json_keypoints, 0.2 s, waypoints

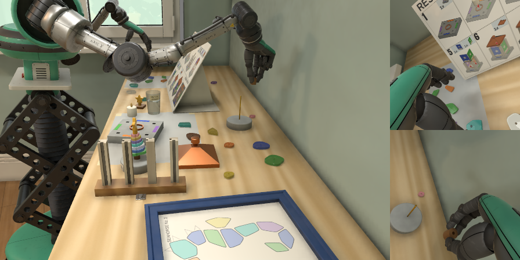R 614 -415 1001, -1 0 -100, 86 50 -1, 9, tips 14 34 124, 23 59 125, 6 58 125, -10 43 56, -22 42 51. L 377 268 990, -5 0 -100, -100 0 5, 96, tips 15 12 123, 21 -106 124, 4 -106 125, -13 -107 122, -28 -104 102. Base. Camera 80 -1322 1268, 32 86 -40, 94 -35 0
{"right": {"points": [615.5, -414.6, 1121.4, 601.8, -422.4, 1001.5, 627.2, -407.7, 1001.3], "thumb": [14.2, 34.0, 123.9], "index": [23.4, 59.1, 124.8], "middle": [6.0, 57.5, 125.3], "ring": [-10.0, 42.9, 55.6], "little": [-22.0, 42.1, 51.1]}, "left": {"points": [383.1, 267.4, 1109.7, 319.4, 267.7, 992.7, 435.2, 267.6, 987.0], "thumb": [15.0, 12.0, 123.1], "index": [21.1, -105.7, 124.2], "middle": [4.0, -106.2, 125.3], "ring": [-12.6, -106.9, 121.5], "little": [-28.2, -104.4, 102.2]}, "base": [0.0, 0.0, 0.000]}

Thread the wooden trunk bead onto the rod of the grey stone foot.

{"right": {"points": [621.5, -378.3, 1105.0, 612.7, -385.0, 985.1, 628.5, -372.8, 984.9], "thumb": [14.7, 42.5, 121.4], "index": [22.4, 56.1, 123.8], "middle": [5.7, 53.8, 124.1], "ring": [-10.0, 43.1, 55.3], "little": [-21.3, 41.3, 50.7]}, "left": {"points": [383.2, 267.5, 1109.7, 319.5, 267.8, 992.6, 435.3, 267.7, 987.0]}, "base": [0.1, 0.0, 0.000]}
